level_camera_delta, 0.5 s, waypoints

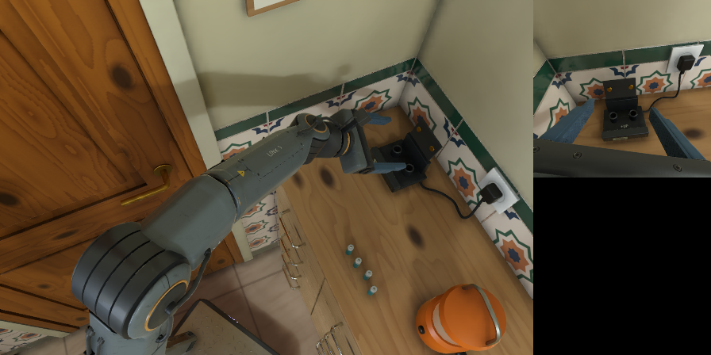R 246 831 478, 76 58 28, 21 19 -96, 103. Camera 991, -4 90 43, 100 5 0

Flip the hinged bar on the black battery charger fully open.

R488493495500499500525
